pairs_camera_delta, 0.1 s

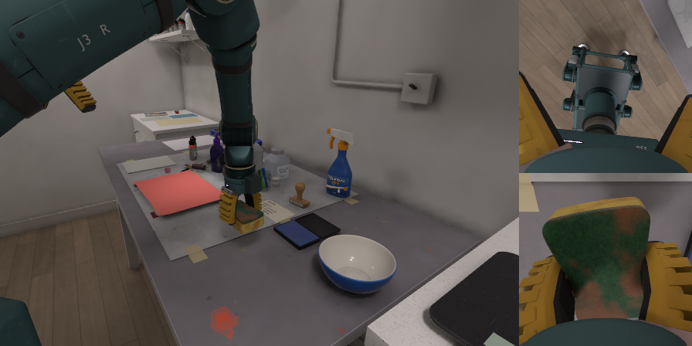R -43 93 667, 0 93 36, 74 -24 63, 50. L -428 -137 627, 0 93 36, 98 8 -19, 87. Camera 427, 0 -93 -36

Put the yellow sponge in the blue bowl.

R: position x=+44 y=+8 z=-20 grip=-3 | L: position x=+0 y=+0 z=+0 grip=+1
